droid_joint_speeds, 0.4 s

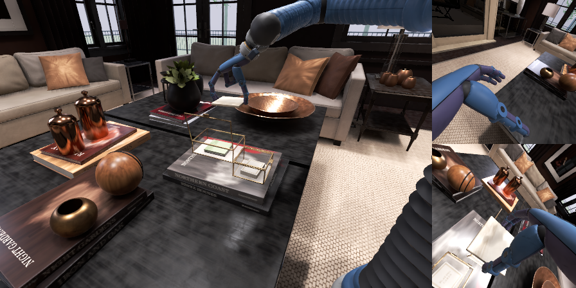R joints 25 93 -24 129 50 -78 87, 553 -557 792, -1 0 -100, 75 -66 -1, 95, tips 15 -15 141, 24 94 142, 6 94 142, -9 35 58. L joints 27 15 -14 119 34 -74 65, 715 67 749, 12 -80 -58, -96 -25 14, 116, tips 15 27 139, 23 -111 142, 6 -111 142, -11 -111 137. Torso joints 222. Camera 804 132 1020, -24 -84 -48, -96 28 0

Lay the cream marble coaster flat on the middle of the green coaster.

[-0.01, 0.38, -0.40, -0.30, 0.04, 0.71, 0.01, 0.31, 0.002, 0.003, 0.000, 0.000, 0.000, 0.000, 0.000, 0.000, 0.000, 0.000, 0.000, 0.000, 0.00, 0.00, 0.00, 0.00, 0.00, 0.00, 0.00, 0.00, 0.000, 0.000, 0.000, 0.000, 0.000, 0.000, 0.000, 0.000, 0.000, 0.000, 0.000, 0.000, 0.000]
